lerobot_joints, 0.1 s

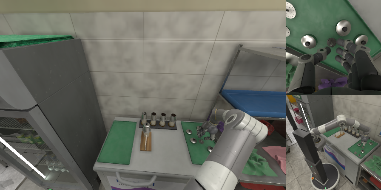R joints 64 59 22 73 -34 59 -75, 507 -515 85, 8 3 -100, 94 33 9, 16, tips 0 -20 176, 30 18 178, 0 19 178, -30 18 178. Torso joints 872. Base. Camera 28 138 902, 83 -17 -54, -20 -98 0
{"j1.pos": 64.2, "j2.pos": 58.6, "j3.pos": 22.4, "j4.pos": 72.9, "j5.pos": -34.4, "j6.pos": 58.8, "j7.pos": -75.2, "grip.pos": 10, "thumb_x.pos": 0.0, "thumb_y.pos": -20.4, "thumb_z.pos": 176.0, "index_x.pos": 30.3, "index_y.pos": 17.8, "index_z.pos": 178.0, "middle_x.pos": 0.0, "middle_y.pos": 18.6, "middle_z.pos": 178.0, "ring_x.pos": -30.3, "ring_y.pos": 17.7, "ring_z.pos": 177.7, "t1.pos": 871.6, "forward.pos": 0.0, "left.pos": 0.0, "turn_left.pos": 0.0}

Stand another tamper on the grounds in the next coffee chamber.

{"j1.pos": 64.1, "j2.pos": 59.5, "j3.pos": 22.3, "j4.pos": 72.6, "j5.pos": -34.4, "j6.pos": 58.2, "j7.pos": -75.0, "grip.pos": 13, "thumb_x.pos": 0.0, "thumb_y.pos": -24.4, "thumb_z.pos": 176.0, "index_x.pos": 30.3, "index_y.pos": 22.8, "index_z.pos": 178.0, "middle_x.pos": 0.0, "middle_y.pos": 22.6, "middle_z.pos": 178.0, "ring_x.pos": -30.3, "ring_y.pos": 22.7, "ring_z.pos": 177.7, "t1.pos": 871.5, "forward.pos": 0.0, "left.pos": 0.0, "turn_left.pos": 0.0}
